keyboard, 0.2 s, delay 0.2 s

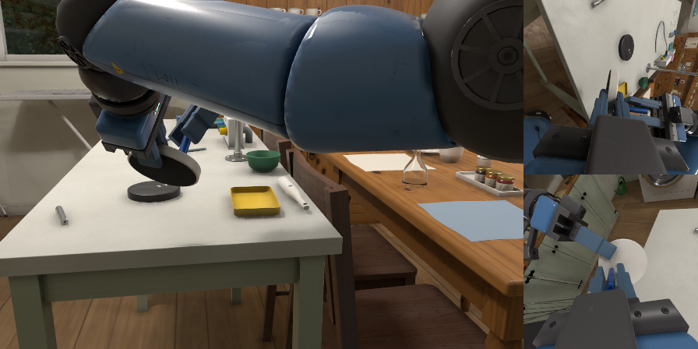R -103 109 620, -39 57 -72, -66 37 65, 23. L -141 123 575, -3 65 76, 22 -74 64, 15. Camera 266, 0 26 97, 100 0 0

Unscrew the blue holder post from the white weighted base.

R> f1 w1 k5 e17 l15 L> x15
